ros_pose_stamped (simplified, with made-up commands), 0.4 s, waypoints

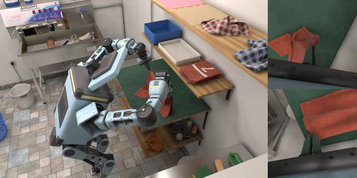R 593 -181 1064, 30 4 -95, -3 100 4, 4. L 589 201 1063, 31 0 -95, 95 0 31, 4. Base. Camera 45 -1214 2092, 21 74 -64, 95 -32 -5
right_pose: {position: {x: 0.5933, y: -0.1815, z: 1.0639}, orientation: {x: -0.010, y: 0.988, z: 0.020, w: 0.152}}
right_gripper: {position: 0.0042}
left_pose: {position: {x: 0.5894, y: 0.2014, z: 1.0626}, orientation: {x: 0.699, y: 0.698, z: 0.110, w: 0.112}}
left_gripper: {position: 0.0039}
base: {forward: 0.0000, left: 0.0000, turn_left: 0.000}

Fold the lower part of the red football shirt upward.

right_pose: {position: {x: 0.6275, y: -0.1809, z: 1.0326}, orientation: {x: -0.010, y: 0.984, z: 0.022, w: 0.174}}
right_gripper: {position: 0.0064}
left_pose: {position: {x: 0.6225, y: 0.2021, z: 1.0319}, orientation: {x: 0.696, y: 0.695, z: 0.125, w: 0.127}}
left_gripper: {position: 0.0062}
